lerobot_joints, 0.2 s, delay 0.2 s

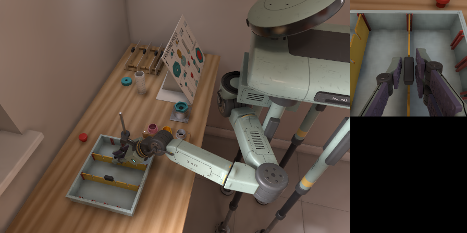R joints -117 91 87 132 104 45 -22, 638 279 53, 76 1 -65, 0 -100 0, 20. Torso joints 601. Base. Camera 289 761 910, 16 -65 -74, -97 -24 0
{"j1.pos": -116.7, "j2.pos": 91.3, "j3.pos": 87.0, "j4.pos": 131.8, "j5.pos": 103.9, "j6.pos": 44.5, "j7.pos": -22.2, "grip.pos": 17, "t1.pos": 600.7, "forward.pos": 0.0, "left.pos": 0.0, "turn_left.pos": 0.0}

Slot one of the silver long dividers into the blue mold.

{"j1.pos": -116.6, "j2.pos": 93.7, "j3.pos": 82.4, "j4.pos": 131.1, "j5.pos": 97.8, "j6.pos": 46.2, "j7.pos": -20.5, "grip.pos": 16, "t1.pos": 600.8, "forward.pos": -0.1, "left.pos": 0.0, "turn_left.pos": 0.0}
